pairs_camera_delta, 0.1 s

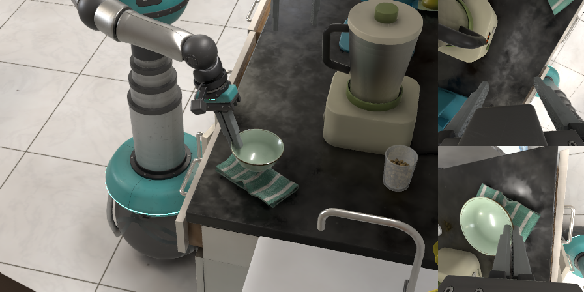R 36 -7 1563, 32 79 53, -85 -1 53, 2. L 170 -279 1639, 2 74 67, -97 18 -17, 80. Camera 1130, -2 -74 -67

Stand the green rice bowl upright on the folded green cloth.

R: position x=+1 y=+13 z=+6 rotation rx=-0.3 ry=+0.5 rz=+0.4 grip=-2 | L: position x=+0 y=+0 z=+0
